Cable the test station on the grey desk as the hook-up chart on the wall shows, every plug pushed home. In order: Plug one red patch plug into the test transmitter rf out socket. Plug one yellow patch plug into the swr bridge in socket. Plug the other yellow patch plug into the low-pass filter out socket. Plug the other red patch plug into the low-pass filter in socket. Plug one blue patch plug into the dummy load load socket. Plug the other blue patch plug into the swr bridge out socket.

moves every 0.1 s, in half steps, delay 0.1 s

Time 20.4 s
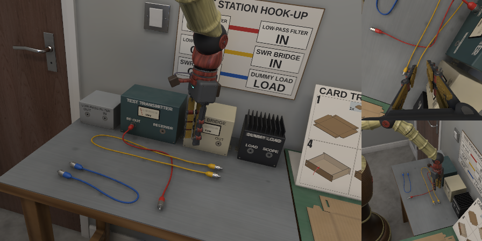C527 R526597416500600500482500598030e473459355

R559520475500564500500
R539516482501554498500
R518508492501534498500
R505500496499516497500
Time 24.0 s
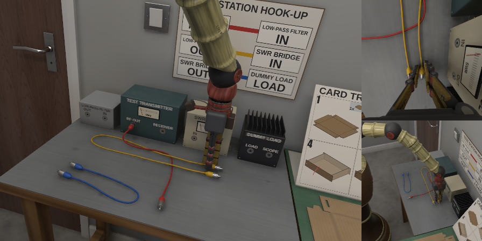C527 R538616412502600499528500596014e483474356

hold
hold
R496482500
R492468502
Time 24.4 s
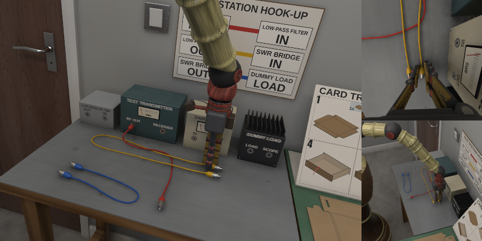C527 R538616412502600499528500596014e483474356

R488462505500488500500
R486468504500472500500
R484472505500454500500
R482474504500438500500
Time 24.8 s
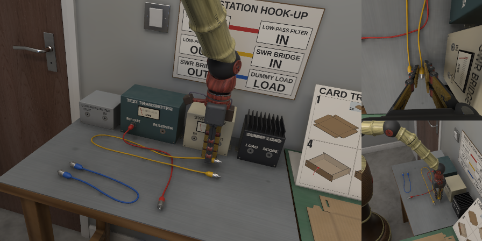C527 R536610413503600500519500598015e481470355

R478478504499430502500
R475482505499428502500
R472488505499428502500
R471490507500428500500
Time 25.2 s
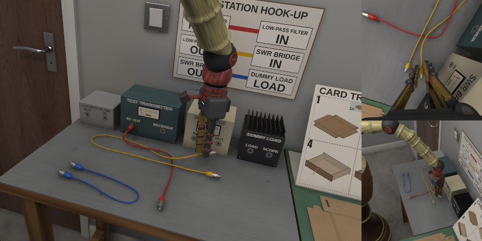C527 R532606414502600501471500596014e478466355

R469494506499428502500
R470498509499428502500
R476500515499428502500
R481502519500430500500
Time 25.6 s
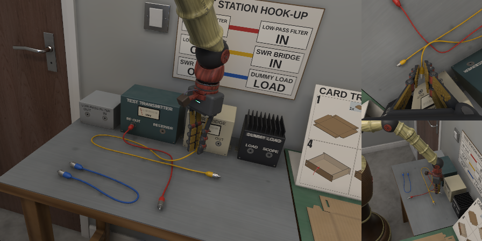C527 R526605415501600501427500568014e475465356

R488504523500436500500
R493506521500446500500
R497502514500466500500
R499498506500484500500
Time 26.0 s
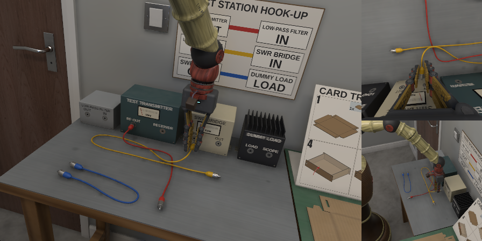C527 R524607420500600500404500528013e475467359

hold
hold
R498496499
hold
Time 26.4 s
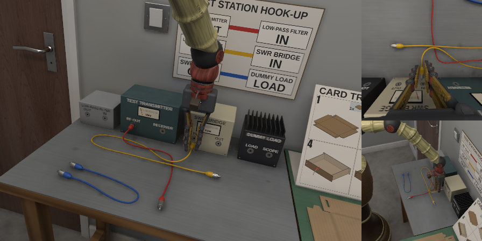C527 R524607421500600500402500521013e475468359

hold
hold
R495494504501496498500
R494494511501492498500
R495494513500494500500
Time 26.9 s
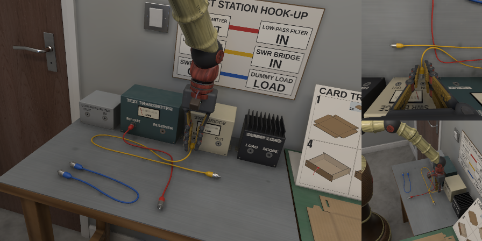C527 R524607422500600500402500520013e474468359

R499496515
R501496514
R501496514
R501494514
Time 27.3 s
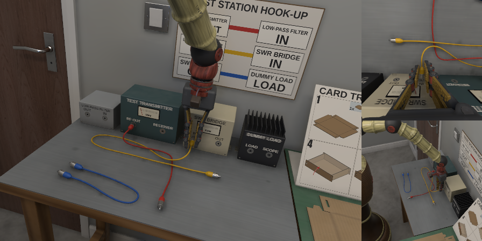C527 R524607425500600500402500518014e474470361

R502492517
R503492520
R504494522
R503494520
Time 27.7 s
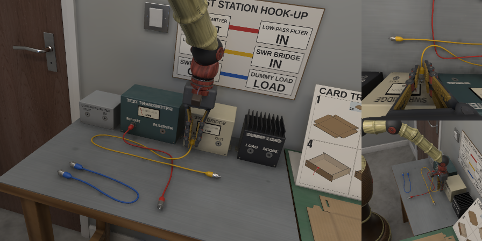C527 R524607426499600499402499518013e475472362

hold
R500494504
R497494496
hold
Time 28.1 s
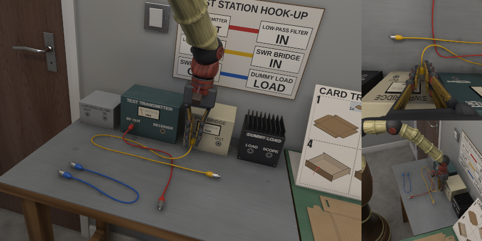C527 R525607427499600499402499518013e475473363

R496494495
hold
hold
R497492496500500500517
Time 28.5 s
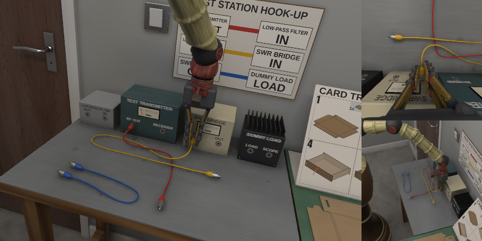C527 R525607427500600500402500518013e474471362

hold
hold
hold
hold
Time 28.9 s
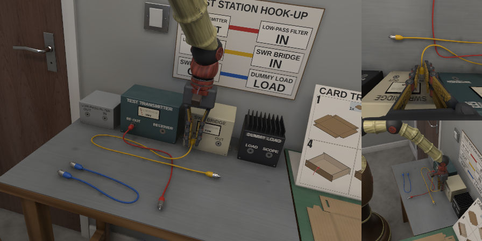C527 R524607427500600500402500518016e474471362

hold
R497498501
hold
hold
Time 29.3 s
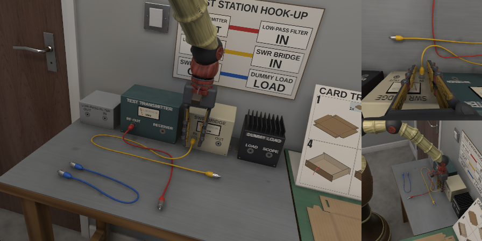C527 R524606427500600500402500518031e474471362

hold
R497478496
R499460493
R504450484
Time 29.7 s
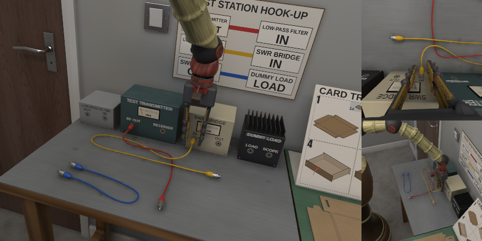C527 R524604427500600500402500518031e474470362

R505458473500502500500
R510470469500516500500
R512484470500534500500
R513494471500552500500
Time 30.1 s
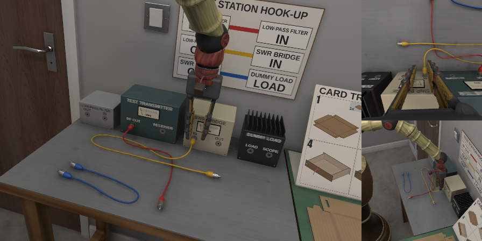C527 R526597421500600500403500525031e474463357

R512498470500564500500
R512500470500570500500
R510502469500572500500
R510506469500572500500
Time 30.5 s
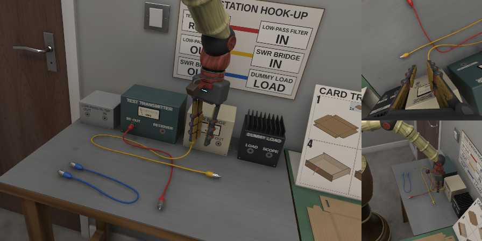C527 R529597416500600501425500566031e475461354

R511506472500572500500
R511506472500572500500
R511506472500572500500
R509506471500572500500
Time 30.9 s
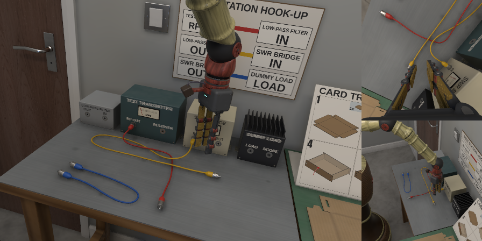C527 R532600410500600501469499595031e477461352

R509506471500570500500
R511506472498564499500
R509506475498554499500
R504504484500534500500
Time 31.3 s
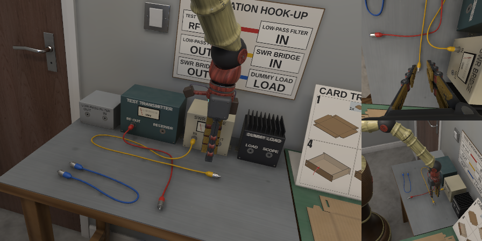C527 R535602404500600500517500599031e479461349

R500500491500516500500
R500496496500506500500
hold
hold
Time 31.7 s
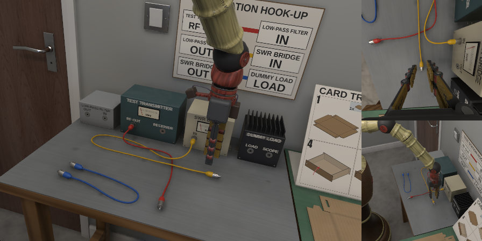C527 R536602402500600500529500596031e480461348

hold
R497516496499500497495
R496536495
R496552495499500497500
R499548497500500496500
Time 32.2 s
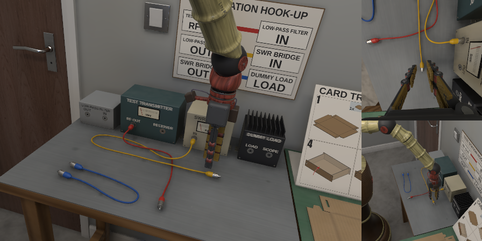C527 R535606402501600499529500596031e481464349

R497538496
R497522496
hold
hold
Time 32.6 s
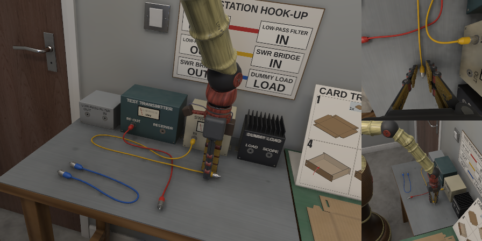C527 R536615402502600499529500596026e482469351

hold
R496496498500502500475
hold
R498498499500500500500
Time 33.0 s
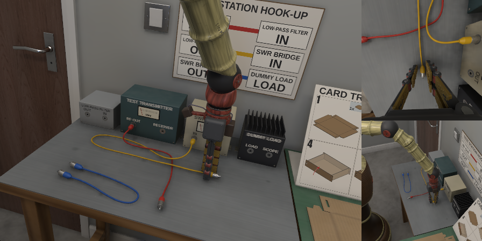C527 R536615401503600499530500596026e483469351

hold
R498496499
hold
hold
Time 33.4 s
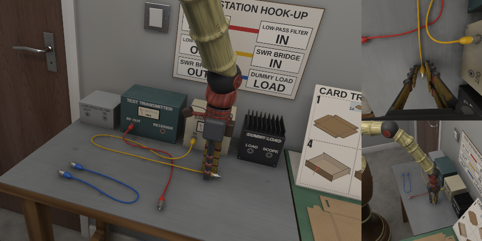C527 R536616402502600499530500596018e483470351

hold
hold
hold
hold
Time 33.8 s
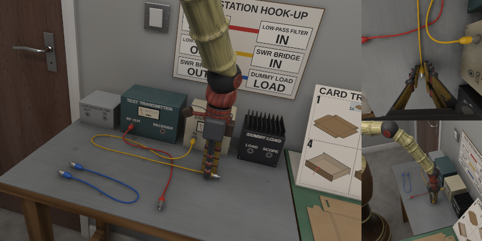C527 R536616402502600499530500596014e483469351

hold
R493476501
R486452504500498500500
R472428510500488500500
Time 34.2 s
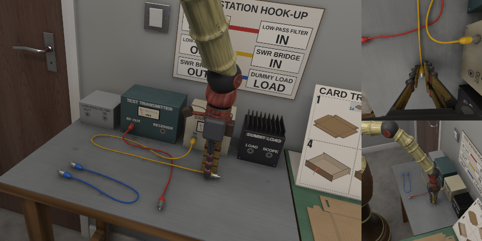C527 R535615402502600499530500596014e482469351

R450420516500478500500
R425430526500468500500
R405452533497460501500
R394478536497456501500
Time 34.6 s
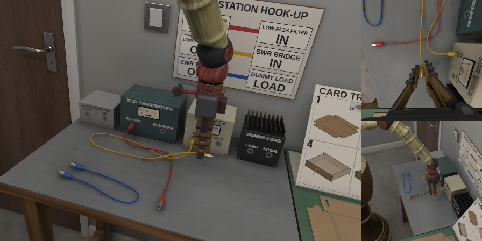C527 R526600405503600500515499599014e474456350

R392492540499456502500
R390498536501456503500
R390498536501456503500
R390496536501456503500
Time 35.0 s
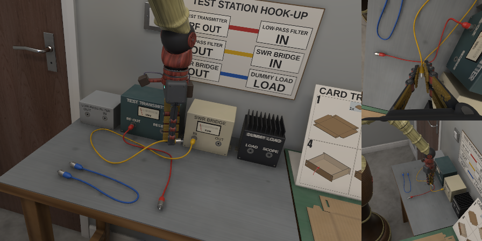C527 R504598413503600500483500599014e461451354

R391496539501456503500
R391496539501458503500
R392498537499458502500
R393498535499456502500
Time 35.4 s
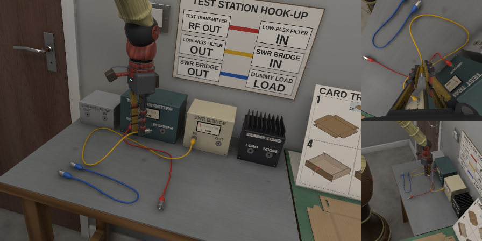C527 R481597421502600501453500588014e449449358

R392498537501456503500
R392496537501456503500
R393496535499456502500
R394496536499456502500
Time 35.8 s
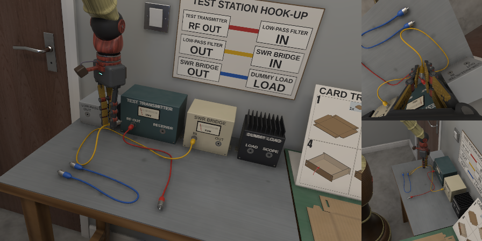C527 R458598430502600501428501569014e437449362

R396500537501458503500
R405512542501458503500
R420524543501458503500
R455538537499460502500
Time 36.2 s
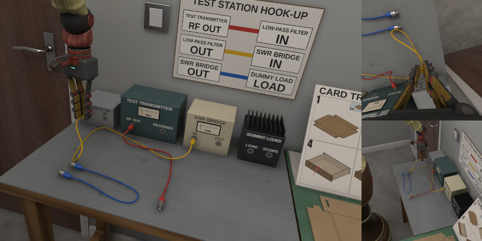C527 R436599438501600500410501543014e425452367

R488540530501466503500
R505528516501480503500
R506510506502492501500
hold
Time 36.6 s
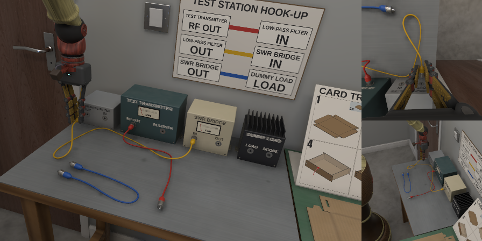C527 R430607445500600499402500521014e423460374

hold
hold
hold
R503498499
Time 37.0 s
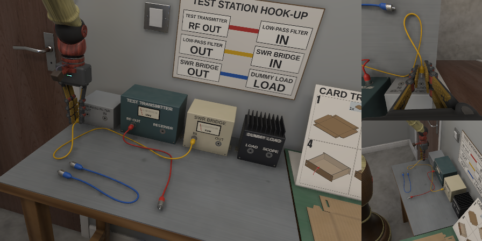C527 R430607445500600500402500520014e423460374

hold
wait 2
R502496496
R505496496
hold
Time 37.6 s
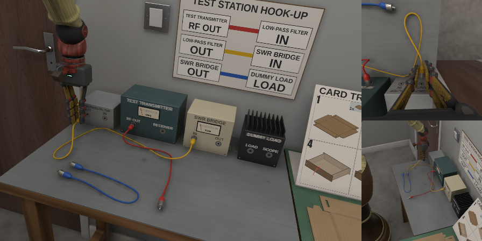C527 R430607445500600500402500520014e423460374

hold
hold
R502496505
R505496512
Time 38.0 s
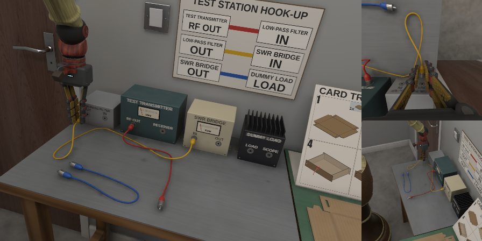C527 R431607445500600500402500520014e423460374

R507496517
R506496514
R506496514
R506494514
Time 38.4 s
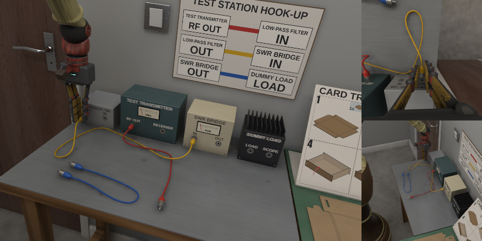C527 R431607449500600499402500520014e424462375

R504494514
R508494515
R508494518
R508496518
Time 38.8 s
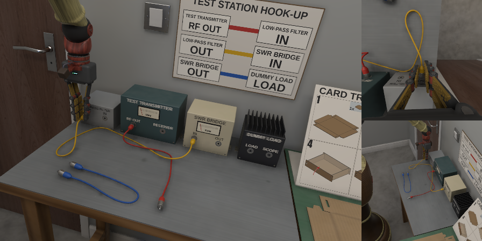C527 R432607451500600498402500520014e424464377

R508496518
R506494510
R504494502
R501494494
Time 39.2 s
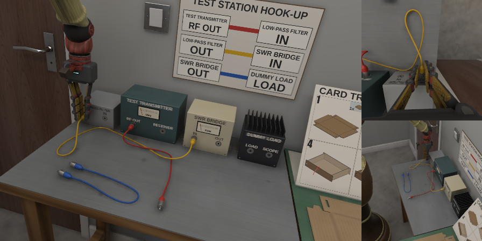C527 R432607452500600498402500520014e424466378

R502494492
Re499494506
hold
hold
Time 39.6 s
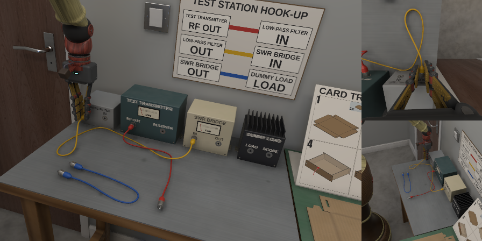C527 R432607452500600500402500520014e424464377

R502494492500500500517
hold
hold
R502494492501502498500
hold
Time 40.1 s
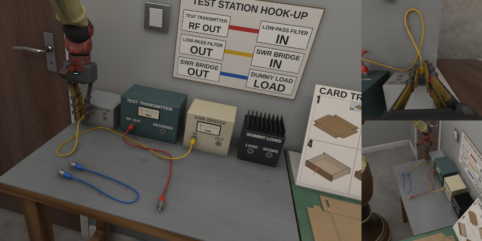C527 R432607451500600499402500519017e424463377

hold
R500498500
hold
hold
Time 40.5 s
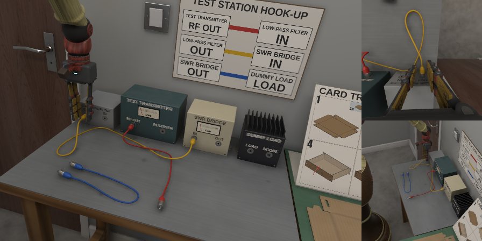C527 R432607451500600500402500520031e424463377

hold
R501476494
R505458491
R520446475502504501500
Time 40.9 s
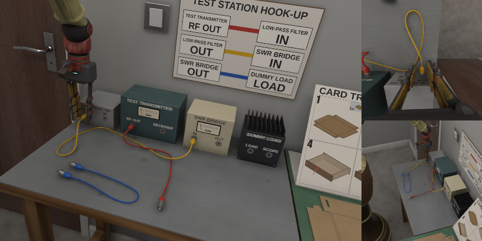C527 R432606451500600500402500520031e424462376

R537452452500510500500
R552466437499530502500
R559480436499552502500
R562492436500566500500
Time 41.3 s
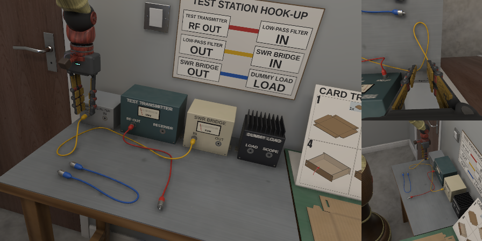C527 R439597443500600501405500530031e427453369

R560496435498574499500
R559496432498576499500
R559496432498576499500
R561496433500576500500
